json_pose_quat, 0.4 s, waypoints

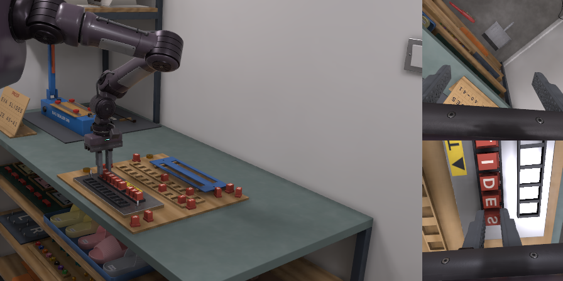R 295 -292 52, 0 -1 -100, -73 68 -1, 19. L 443 320 364, 0 0 -100, 0 100 0, 110. Base. Camera -1256 -801 683, 95 10 -31, 13 -99 5
{"right": {"position": [0.295, -0.292, 0.052], "rotation": [0.003, 0.397, -0.918, 0.007], "gripper": 0.019}, "left": {"position": [0.443, 0.320, 0.364], "rotation": [0.001, 0.000, -1.000, -0.001], "gripper": 0.110}, "base": [0.000, 0.000, 0.000]}

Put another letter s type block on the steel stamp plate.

{"right": {"position": [0.295, -0.291, 0.047], "rotation": [0.002, 0.397, -0.918, 0.007], "gripper": 0.031}, "left": {"position": [0.442, 0.320, 0.364], "rotation": [0.000, 0.000, -1.000, 0.000]}}
